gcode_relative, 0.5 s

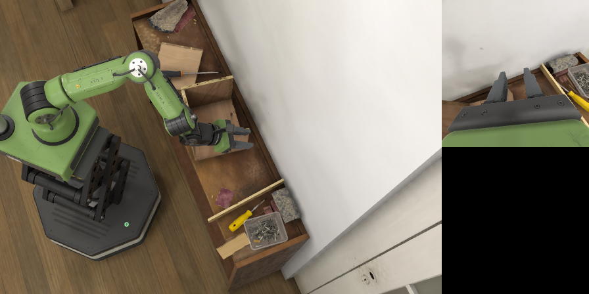R 215 -583 210, 43 -71 -56, -85 -52 1, 36. Camera -420 -705 1834, 33 11 -94, 38 -93 3

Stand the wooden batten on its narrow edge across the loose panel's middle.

G91 G1 X-99.4 Y-47.9 Z-68.8 A0.8 B0.2 C10.8 S36.1
